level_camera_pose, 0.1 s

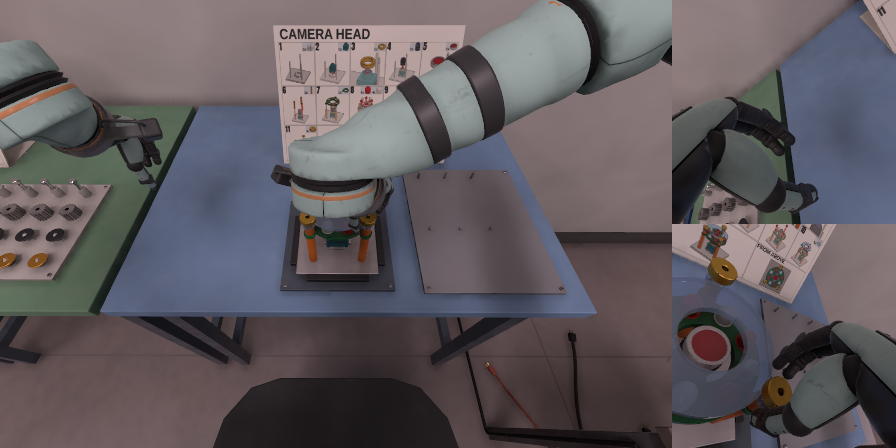R 50 360 269, 0 100 0, 64 0 77, 39, tips 12 13 105, 20 65 105, 6 65 105. L -283 305 315, 0 100 0, 34 0 -94, 39, tips 13 -13 105, 20 -65 105, 5 -65 106. Base. Head 0 48. Camera 509, 0 82 58, 100 0 0
R512590317500600500564500577039t500500500i500500500m500500500 L429576329500600500534500406039t500500500i500500500m500500500 B500500500 E500500

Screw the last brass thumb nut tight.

R513590317500600500564500577039
